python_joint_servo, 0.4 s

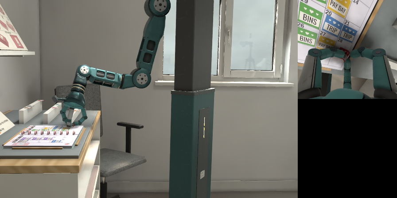R joints -46 7 95 30 -83 102, 335 306 883, 24 1 -97, 50 -86 11, 17, tips 0 -17 136, 14 8 136, -14 8 136. Torso joints 794. Base. Camera -799 1478 1205, 52 -84 -12, -85 -53 2
arm.servo_j([-0.800, 0.121, 1.664, 0.516, -1.449, 1.782])
arm.gripper.move(0.017)
arm.move_thumb(0.000, -0.017, 0.136)
arm.move_index(0.014, 0.008, 0.136)
arm.move_middle(-0.014, 0.008, 0.136)
torso.move(0.794)
base.move(0.000, 0.000, 0.000)

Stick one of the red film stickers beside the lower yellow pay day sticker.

arm.servo_j([-0.721, 0.201, 1.544, 0.654, -1.547, 1.792])
arm.gripper.move(0.019)
arm.move_thumb(0.000, -0.018, 0.138)
arm.move_index(0.013, 0.008, 0.136)
arm.move_middle(-0.015, 0.009, 0.136)
